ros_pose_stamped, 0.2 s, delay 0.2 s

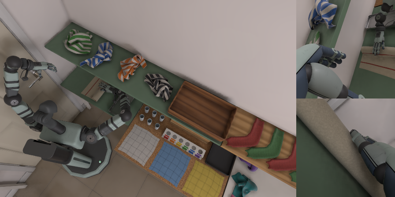R 521 -157 -7, 16 48 -86, 28 82 50, 25, tips 47 87 63, 23 121 81, 3 129 86, -15 122 82. L 347 103 462, 6 5 -100, -66 76 0, 81, tips 13 10 103, 18 -89 104, 3 -90 105, -11 -90 102. Base. Camera -144 -602 1431, 42 3 -91, 19 -98 6
right_pose: {position: {x: 0.5207, y: -0.1571, z: -0.0070}, orientation: {x: 0.156, y: 0.953, z: 0.257, w: 0.041}}
right_gripper: {position: 0.0252}
right_thumb: {thumb_x: 0.0472, thumb_y: 0.0869, thumb_z: 0.0629}
right_index: {index_x: 0.0228, index_y: 0.1206, index_z: 0.0809}
right_middle: {middle_x: 0.0034, middle_y: 0.1287, middle_z: 0.0855}
right_ring: {ring_x: -0.0152, ring_y: 0.1218, ring_z: 0.0819}
left_pose: {position: {x: 0.3472, y: 0.1026, z: 0.4620}, orientation: {x: -0.350, y: 0.936, z: 0.012, w: 0.037}}
left_gripper: {position: 0.0806}
left_thumb: {thumb_x: 0.0126, thumb_y: 0.0103, thumb_z: 0.1033}
left_index: {index_x: 0.0177, index_y: -0.0890, index_z: 0.1043}
left_middle: {middle_x: 0.0034, middle_y: -0.0895, middle_z: 0.1053}
left_ring: {ring_x: -0.0105, ring_y: -0.0901, ring_z: 0.1021}
base: {forward: 0.0000, left: 0.0000, turn_left: 0.000}

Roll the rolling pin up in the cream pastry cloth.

right_pose: {position: {x: 0.5152, y: -0.1736, z: -0.0089}, orientation: {x: 0.156, y: 0.953, z: 0.256, w: 0.042}}
right_gripper: {position: 0.0249}
right_thumb: {thumb_x: 0.0474, thumb_y: 0.0866, thumb_z: 0.0622}
right_index: {index_x: 0.0229, index_y: 0.1207, index_z: 0.0808}
right_middle: {middle_x: 0.0037, middle_y: 0.1285, middle_z: 0.0861}
right_ring: {ring_x: -0.0152, ring_y: 0.1213, ring_z: 0.0823}
left_pose: {position: {x: 0.3473, y: 0.1029, z: 0.4620}, orientation: {x: -0.350, y: 0.936, z: 0.012, w: 0.037}}
base: {forward: 0.0000, left: -0.0002, turn_left: 0.000}
